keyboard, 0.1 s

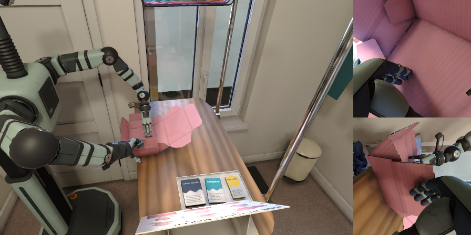R -159 687 636, 54 83 18, -18 -9 98, 71, tips 13 -3 105, 18 81 105, 4 80 105, -10 81 102. L -169 787 911, 3 100 -2, -22 2 98, 81, tips 12 7 103, 17 -88 105, 3 -90 105, -11 -90 102. Base. Camera 1661, 1 60 80, 100 -1 0

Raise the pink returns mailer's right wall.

R> d1 r3 w12 q1 x1 L> x1
